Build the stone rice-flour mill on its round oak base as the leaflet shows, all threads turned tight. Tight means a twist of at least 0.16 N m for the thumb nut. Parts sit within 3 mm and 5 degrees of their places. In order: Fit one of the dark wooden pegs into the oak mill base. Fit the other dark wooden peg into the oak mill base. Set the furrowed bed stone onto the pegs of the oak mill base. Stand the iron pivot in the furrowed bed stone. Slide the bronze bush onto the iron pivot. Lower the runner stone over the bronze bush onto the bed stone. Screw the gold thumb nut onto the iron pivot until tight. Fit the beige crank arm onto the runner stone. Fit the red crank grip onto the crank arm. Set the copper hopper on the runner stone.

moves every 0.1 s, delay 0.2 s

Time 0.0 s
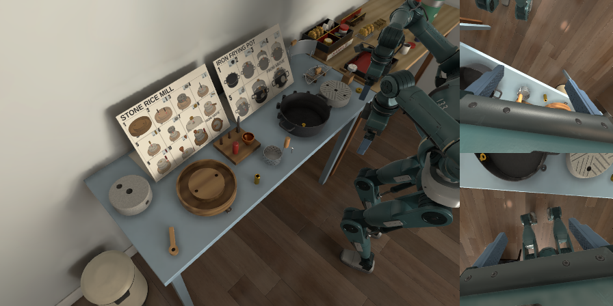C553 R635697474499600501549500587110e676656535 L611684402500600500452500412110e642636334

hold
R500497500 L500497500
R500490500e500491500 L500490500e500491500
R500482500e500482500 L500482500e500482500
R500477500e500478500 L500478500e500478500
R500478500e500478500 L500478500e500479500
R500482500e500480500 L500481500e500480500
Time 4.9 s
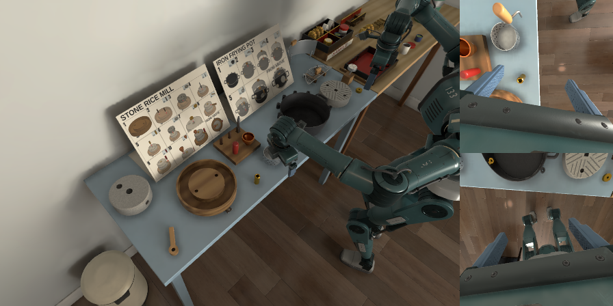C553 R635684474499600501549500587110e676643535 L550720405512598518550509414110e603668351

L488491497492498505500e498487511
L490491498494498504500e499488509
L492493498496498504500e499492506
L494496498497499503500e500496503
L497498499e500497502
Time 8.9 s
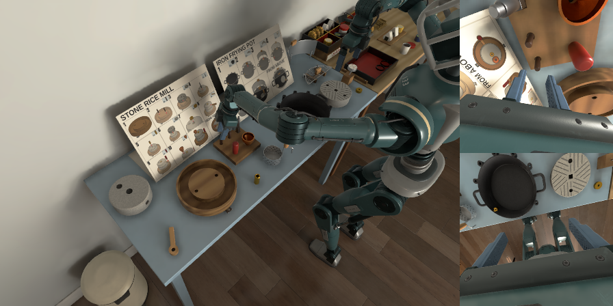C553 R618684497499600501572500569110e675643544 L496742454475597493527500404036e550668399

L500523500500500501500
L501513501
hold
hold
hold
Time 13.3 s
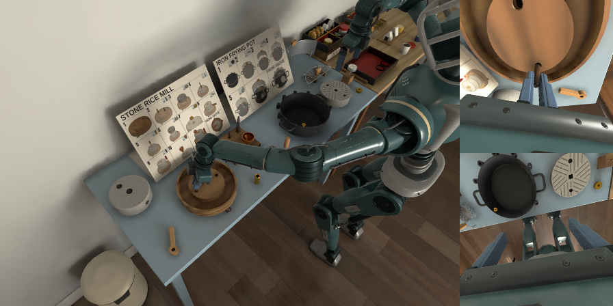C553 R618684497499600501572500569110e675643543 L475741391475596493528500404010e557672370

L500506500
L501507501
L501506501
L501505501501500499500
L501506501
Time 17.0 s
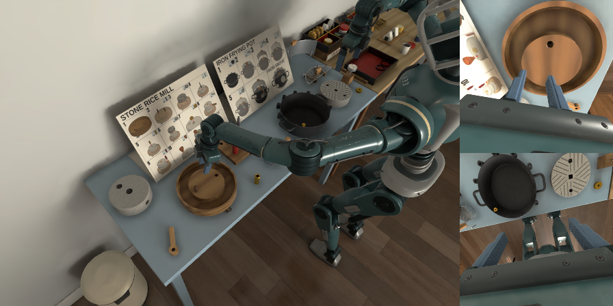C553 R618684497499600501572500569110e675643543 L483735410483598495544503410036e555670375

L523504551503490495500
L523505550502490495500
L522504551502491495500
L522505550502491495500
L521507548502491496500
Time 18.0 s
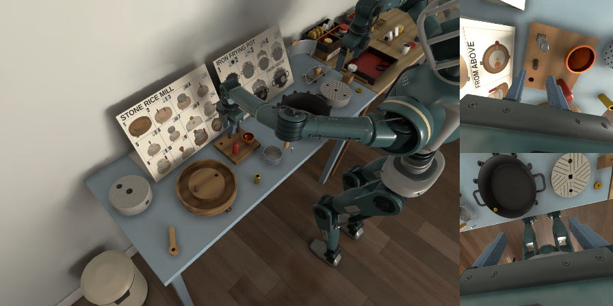C553 R618684497499600501572500569110e675643543 L505743462500600500571500429036e550671405

hold
L499507497
L498515495
L499519496
L500516499e500502504
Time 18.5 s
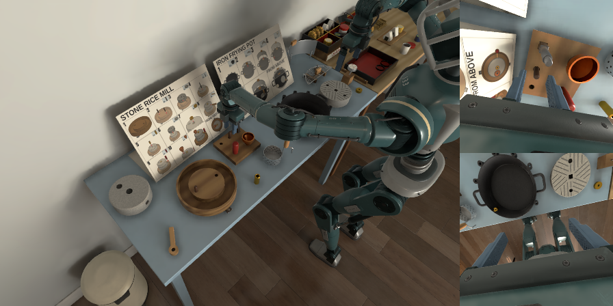C553 R618684497499600501572500569110e675643543 L505746463500600500572500430036e550673406

L501510500e500500504
Le500500501
hold
hold
L500500500500499500464
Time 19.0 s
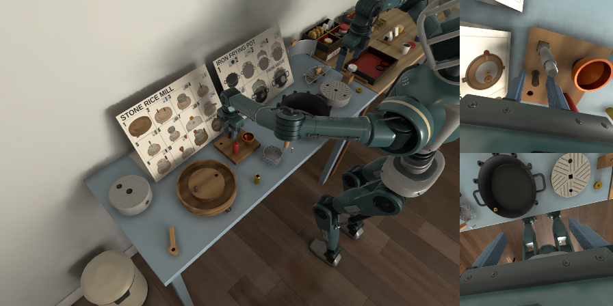C553 R618684497499600501572500569110e675643544 L505752462500600500571500430036e550675407

hold
hold
hold
hold
hold
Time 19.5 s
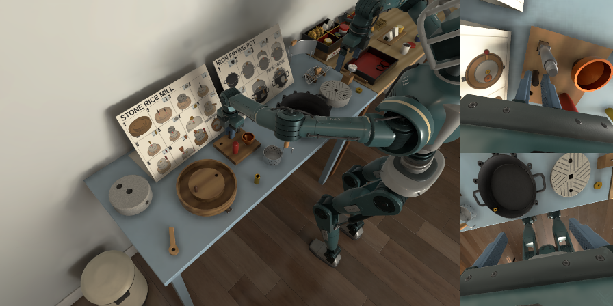C553 R618684497499600501572500569110e675643544 L505752462500600500572500431014e550675407

hold
hold
L500487499
L500474498
L498467491
L495468482
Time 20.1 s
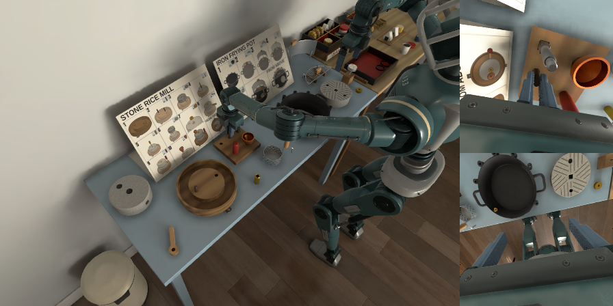C553 R617684497500600501572500569110e675643544 L505749462500600500572500431010e550674407

L491473468500500500500
L488479456
L486487449500499500500
L486493448
L486497447499499500500
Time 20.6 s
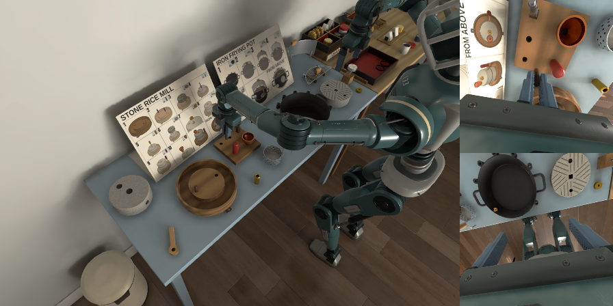C553 R618684497499600501572500569110e675643544 L501734446500600501572501431010e551668394

L486499447
L487502448
L487505451500499500500
L490511462
L494514477
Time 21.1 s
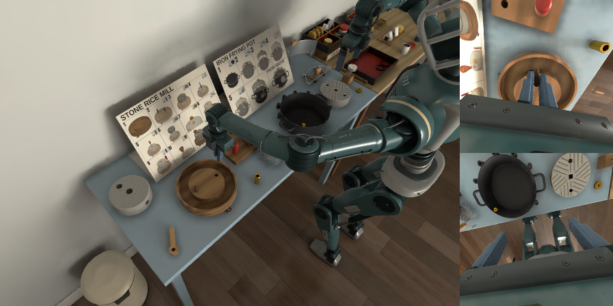C553 R618684497499600501572500569110e675643544 L494734417500600500573500432010e554669376

L498510490
hold
hold
hold
hold
hold
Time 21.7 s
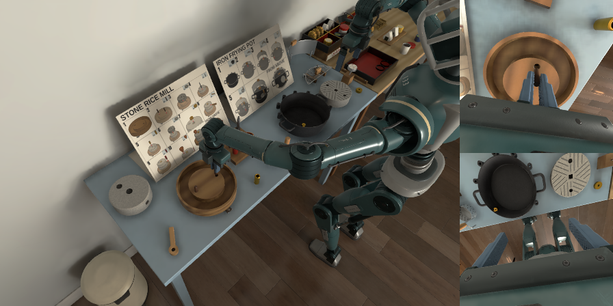C553 R618684497499600501572500569110e675643544 L492738408500600500574500432010e556671372

L499500501
hold
L500500501
hold
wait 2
L501502501
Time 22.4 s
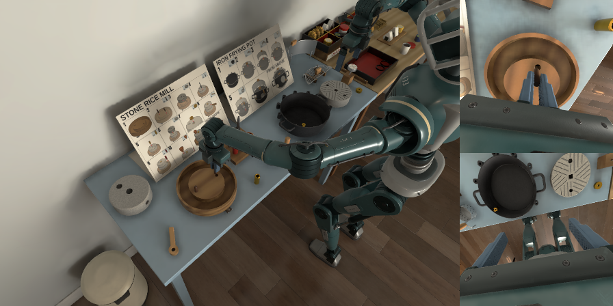C553 R618684497499600501572500569110e675643544 L492738409500600500574500432010e556671372

L503503501
L503505501
L501506500
L500506500
L500505500
L500505500
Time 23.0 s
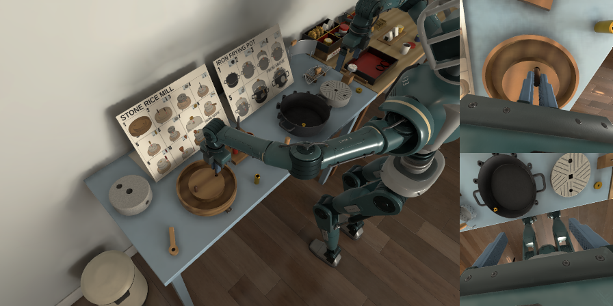C553 R618684497499600501572500569110e675643544 L493740409500600500574500432010e556671372

L500506500
L500506501
L500507501
L500506501
L500506501
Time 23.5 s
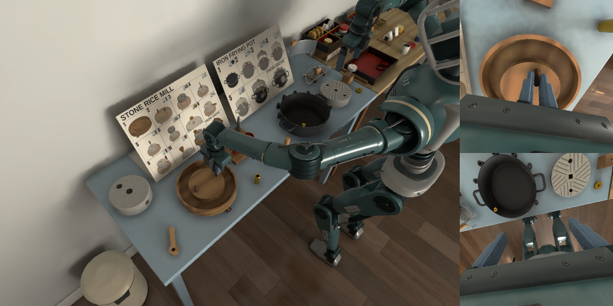C553 R618684497499600501572500569110e675643544 L493743409500600500574500432010e556672372

L501506501
L501506501
L501505501
hold
hold
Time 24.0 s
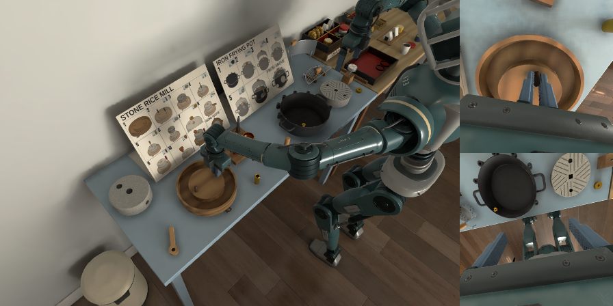C553 R618684497499600501572500569110e675643544 L493746409500600500574500432010e556673373

L500500500500500500500
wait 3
R501503503 L500501501500500500540
R502507506500501500500 L501501502501500499540
R502510509499502500500 L501501501501500499540
R502510509499502500500 L500498500500500500540
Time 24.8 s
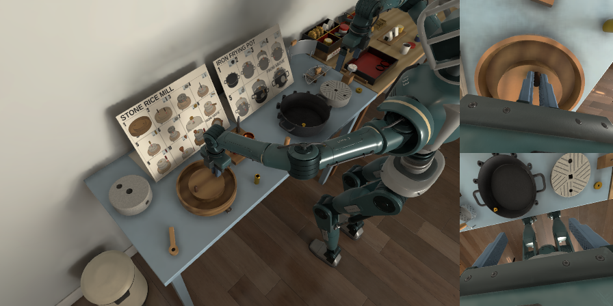C553 R618685497499600501572500569110e676643544 L493747409500600500574500432016e555673373

R502511510500502500500 L499486500500500501540
R502512511500502499500 L499473500500500500540
R502512512499502499500 L500460500500500500540
R502512513499502500500 L500453501500500500540
R503513513500503500500 L504458502500499500540
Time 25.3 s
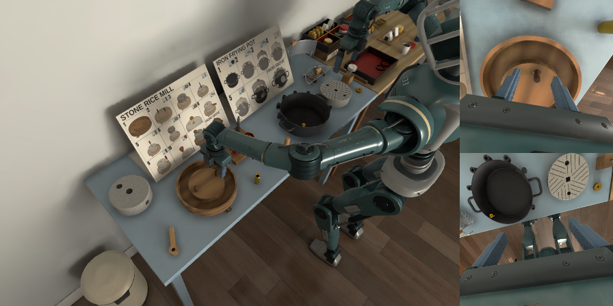C553 R619690503500600500574500567110e679647547 L493741409500600501574501432061e556672372

R503513512500503500500 L509468506
R502513512499502500500 L521478514500499500500
R502513513499502500500 L532485523501498501500
R503513513500502499500 L541492528502497501500
R503513512500502499500 L544497531502497500500
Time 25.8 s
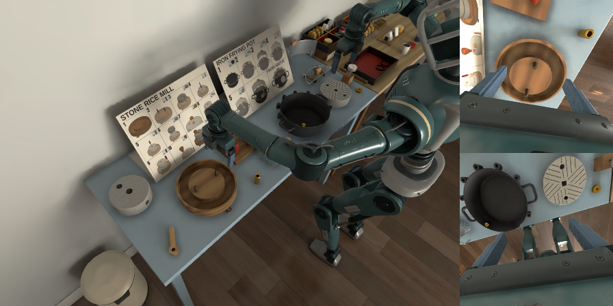C553 R620697510500600498577501563110e683652551 L498721413500600501574501433106e558668368

R502513512500503500500 L545501532502497500500
R502513512 L546502532502496500500e502496498
R503513512499502500500 L546501532502496500500e500496500
R503512512499502500500 L545500532502497500500e497497506
R502513513500503499500 L545501532502497500500
